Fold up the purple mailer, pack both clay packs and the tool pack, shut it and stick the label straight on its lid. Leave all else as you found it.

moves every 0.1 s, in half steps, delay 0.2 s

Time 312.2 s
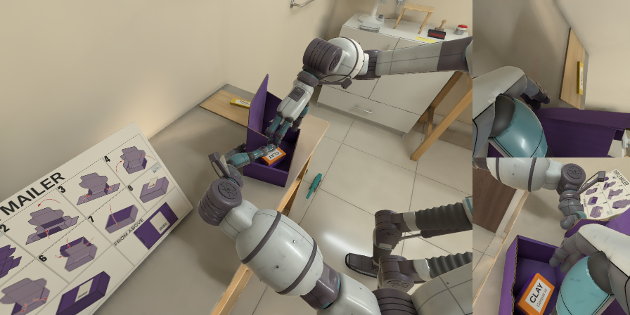C548 R549621388492600503432497427093t522502653i530615655m506616655e644605481 L521623372575500566552439441119t522514652i530371654m506370655e589637260

R542494594502478498500t500507500i500496500m500498500e578452554
R543496596502480498500t500501500i500499500m500497500
R541494598502480496500i500499500m500499500
R537494597502478496500t500503500i500496500m500497500
R506496596499478494500t500500499i500498500
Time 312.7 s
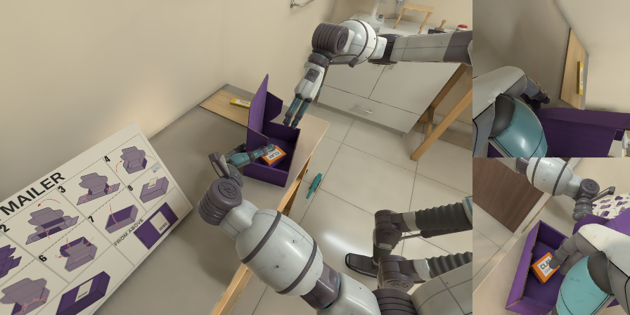C548 R562618410489599504449498414083t522508654i530610655m506612655e664594495 L521623372575500566552439441119t522514652i530371654m506370655e589637260

R472500594499480492500t500502500m500498500
R440502579499484492500t500507500i500495500m500496500
R422504563501490494500t500501500i500498500m500497500
R411504548502494496500t500502500m500499500
R406504538502496500500t500506500i500497500m500497500e419504473
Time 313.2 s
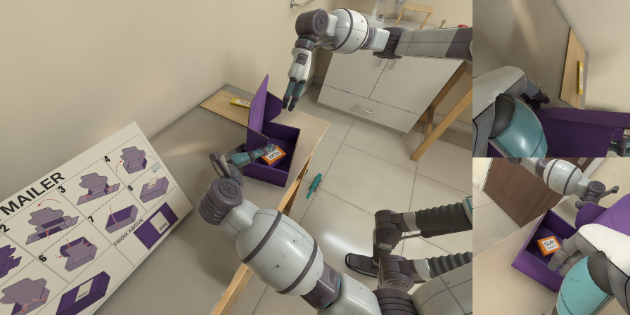C548 R557617433493600501465499406074t522512654i530606655m506608655e669589498 L521623372575500566552439441119t522514652i530371654m506370655e589637260

R403504535t500499500i500501500m500500499e416498471
R405504536t500502500i500498500m500498500
R420506541502508500500t500498500m500498500
R437508547500518498500t500501500i500499500m500498501
R455508551498528498500t500499500m499500500
